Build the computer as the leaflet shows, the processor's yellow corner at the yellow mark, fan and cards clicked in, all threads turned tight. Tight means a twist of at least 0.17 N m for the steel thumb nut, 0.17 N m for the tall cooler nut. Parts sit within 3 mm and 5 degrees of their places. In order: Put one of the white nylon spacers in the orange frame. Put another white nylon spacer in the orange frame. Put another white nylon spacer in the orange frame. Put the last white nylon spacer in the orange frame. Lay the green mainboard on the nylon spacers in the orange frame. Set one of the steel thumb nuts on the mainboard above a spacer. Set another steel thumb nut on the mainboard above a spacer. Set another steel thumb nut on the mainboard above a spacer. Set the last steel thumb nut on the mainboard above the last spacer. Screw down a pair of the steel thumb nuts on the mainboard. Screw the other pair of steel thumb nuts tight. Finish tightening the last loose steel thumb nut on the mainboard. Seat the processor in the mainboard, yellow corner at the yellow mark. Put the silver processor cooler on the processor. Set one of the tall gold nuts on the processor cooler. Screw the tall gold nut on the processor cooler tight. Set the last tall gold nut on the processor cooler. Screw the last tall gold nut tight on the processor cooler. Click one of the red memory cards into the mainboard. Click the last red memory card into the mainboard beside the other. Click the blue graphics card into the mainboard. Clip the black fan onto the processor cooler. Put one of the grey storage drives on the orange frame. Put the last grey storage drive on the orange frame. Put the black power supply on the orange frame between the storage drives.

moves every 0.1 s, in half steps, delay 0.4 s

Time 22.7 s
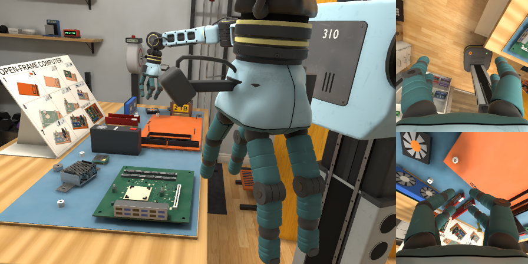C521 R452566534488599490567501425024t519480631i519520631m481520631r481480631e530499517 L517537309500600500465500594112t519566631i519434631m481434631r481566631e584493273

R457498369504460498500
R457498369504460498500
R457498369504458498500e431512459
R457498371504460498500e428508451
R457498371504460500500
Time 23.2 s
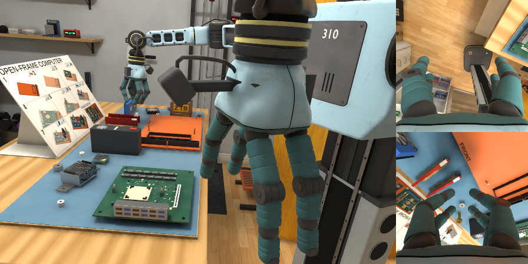C521 R441566504495600491587500450024t519480631i519520631m481520631r481480631e522502513 L517537309500600500465500594112t519566631i519434631m481434631r481566631e584493273

R457496371504460500500
R457496369504460500500
R457498369506460500500
R459498369506460502500
R459500371506460502500
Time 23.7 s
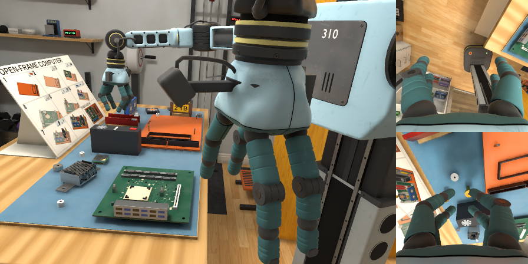C521 R432566478499600494597500477024t519480631i519520631m481520631r481480631e507504504 L517537309500600500465500594112t519566631i519434631m481434631r481566631e584493273

R459512375504458502500
R462530384504460502500
R474564414504470502500
R486592449502482504500
R496600478502490504500
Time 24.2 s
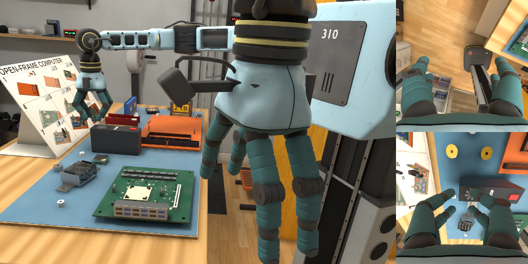C521 R423566453501600497600499503024t519480631i519520631m481520631r481480631e493506487 L517537309500600500465500594112t519566631i519434631m481434631r481566631e584493273

R500586496
R502556502500498502500
hold
hold
hold
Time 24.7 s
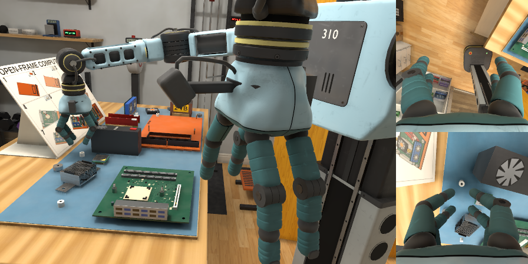C521 R418581436501600500597499524024t519480631i519520631m481520631r481480631e486512470 L517537309500600500465500594112t519566631i519434631m481434631r481566631e584493273

hold
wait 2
R502500502
hold
hold
R502498502
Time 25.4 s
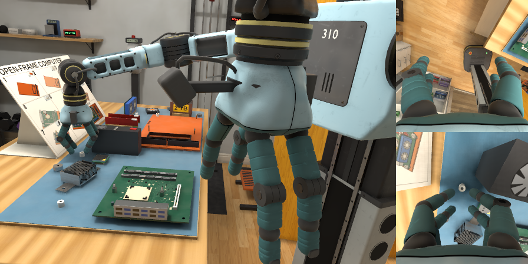C521 R418586436500600500597500524024t519480631i519520631m481520631r481480631e486515469 L517537309500600500465500594112t519566631i519434631m481434631r481566631e584493273

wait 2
R504518500
R506536500t500505500i500495500m500495500r500504500
R506538500498498500500
R504524500t500505500m500495500
R504512500t500505500i500495500m500495500r500504500
R502504500500500502500t500505500i500495500m500495500r500504501
Rt500504500i500495500m500495500
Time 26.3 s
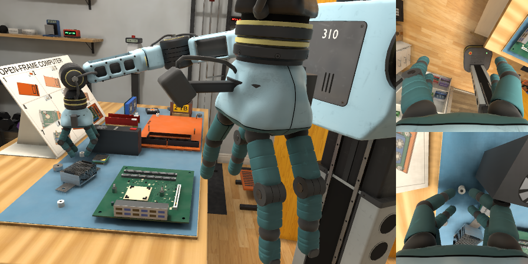C521 R418589437500600500597500524022t519481631i519520631m481519631r481480631e486516468 L517537309500600500465500594112t519566631i519434631m481434631r481566631e584493273

R504500502t500501500i500501500r500504500
Rt500503499i500497499m500498499r500502499
Rt500507497i500490496m500493497r500508497
R502500502t500511495i500484493m500487494r500513494
Rt500511495i500482492m500487493r500514493
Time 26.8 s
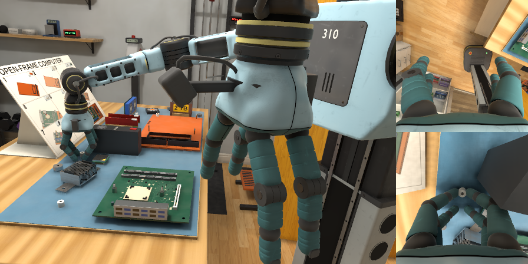C521 R418592436500600500597500525010t519488632i519514632m481511631r481486631e486517467 L518537309500600500465500594112t519566631i519434631m481434631r481566631e584493273

Rr500510495
hold
R502484500
R502456500500502500500m500491496
R502422502500504500500
R504394504500506500500
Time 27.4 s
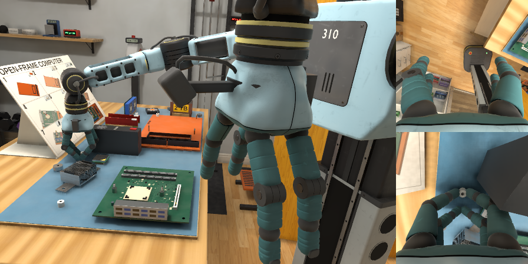C521 R418592437500600500597500525008t519490631i519513631m481505628r481493629e486517468 L517537309500600500465500594112t519566631i519434631m481434631r481566631e584493273

R511380511500510500500
R522378529500518500500
R538398556500530498500
R554430582500546498500
R565462602500556498500
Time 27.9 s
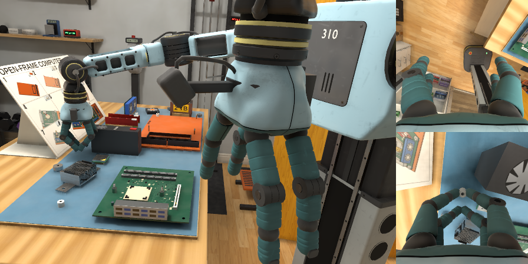C521 R418582437500600500597500523008t519490631i519513631m481505628r481493629e486513471 L517537309500600500465500594112t519566631i519434631m481434631r481566631e584493273

R572484611500558498500
R576494615500558498500
R576498615500558498500
R576500615500558498500
R578500615500558496500
